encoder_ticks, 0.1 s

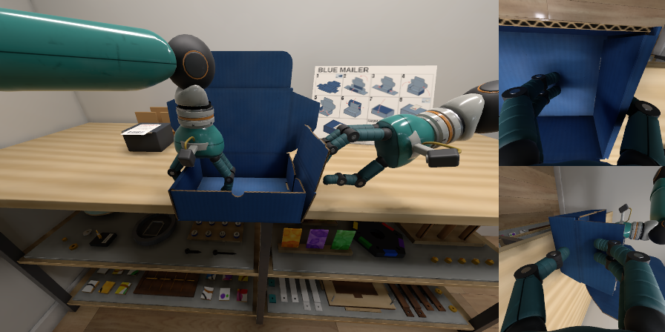R joints 45 62 -47 91 135 -56 -82, 457 -143 98, 2 90 -44, 2 44 90, 36, tips 0 -27 146, 12 26 146, -12 26 146. L joints 73 35 -66 84 72 -89 -31, 488 97 21, 1 4 -100, 4 100 5, 67, tips 0 44 146, 12 -40 146, -12 -40 146. Torso joints 485. Base. Head 0 30. Camera 198 0 247, 87 0 -50, 0 -100 0
2562,2754,1511,3079,3579,1416,1120,36,0,-27,146,12,26,146,-12,26,146,2879,2449,1294,3002,2866,1033,1692,67,0,44,146,12,-40,146,-12,-40,146,485,0,0,2048,2047,2386

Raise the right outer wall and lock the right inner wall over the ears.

2596,2738,1478,3103,3563,1460,1154,36,0,-27,145,12,26,146,-12,26,146,2881,2443,1286,2999,2859,1029,1696,66,0,41,146,12,-42,147,-12,-42,147,484,0,0,2048,2047,2386
